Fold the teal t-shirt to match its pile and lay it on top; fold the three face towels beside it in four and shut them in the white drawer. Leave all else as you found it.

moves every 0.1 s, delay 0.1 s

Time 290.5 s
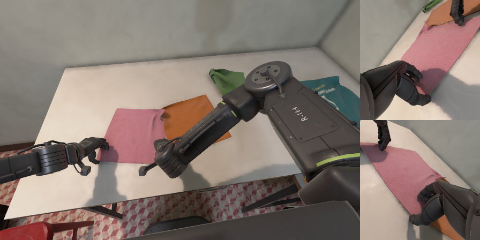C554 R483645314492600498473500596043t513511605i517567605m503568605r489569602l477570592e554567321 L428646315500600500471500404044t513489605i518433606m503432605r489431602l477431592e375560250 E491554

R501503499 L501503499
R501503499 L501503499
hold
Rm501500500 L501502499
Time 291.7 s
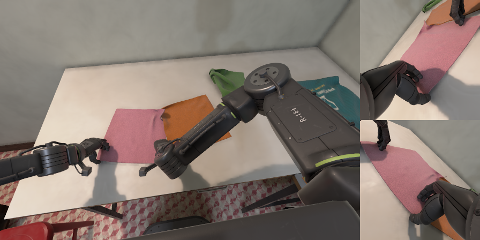C554 R483646314492600498473500596037t513514605i517564605m504565605r490565603l477566592e554568321 L428647316500600501470501404038t513486605i517435605m503436605r489435602l477433592e375561251 E491554

Rt500504500i500495500r500494500l500495500 Li500505500r500505500l499503500
Rt500504500i500495500m500496500r500494500l500495500 Lt500496500i500505500m500504500r500505500l500503500
Rt500504500i500495500m500496501r500494500l500495500 Lt500495500i500506500m500504500r500504500l500504500
Rt500505500i500495500r500494500l500495500 Li500506500m500504501r500504500l500504500
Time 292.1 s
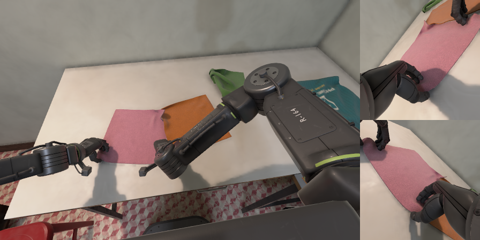C554 R483646314492600498473499596028t513519605i517559605m504561604r490559603l477560592e554568321 L428647316500600501470501405029t513481605i517439606m503440605r489441602l477436592e375561251 E491554

Rt500505500i500495500m500497501r500494499l500495500 L500503498t500495500i500506500m500504501r500504500l500504500
Rt500505500i500494500m500496501r500494499l500495500 Lt500495500i500506500m500505500r500504500l500505500
Rt500505500i500494500m500496501r500494500l500495500 L500502498t500495500i500507500m500505500r500504500l500505500
Rt500505500i500494500m500496501r500495500l500495500 Lt499495500i500507500m500505500r500505500l500505500
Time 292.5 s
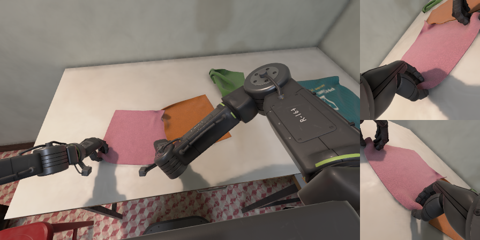C554 R483646314492600498473500596018t513524605i518554606m504556605r490551602l477554592e554568321 L428646316500600501470501405019t513476605i518444606m503445605r489446602l477442592e375561251 E491554

Rt500505500i500493500m500496501r500495500l500495500 Lt499495500i500507500m500505500r500505500l500506500
Rt500505499i500493499m500496500r500494500l500495500 Lt500495500i500508499m500505500r500505500l500506500
Rt499506500i500492499m500495500r500495500l500495500 Lt500494500i500509499m500505500r500505500l500506500
Ri500492498m499496500r500494500l500495500 Lt500494500m500505500r500505500l500506500
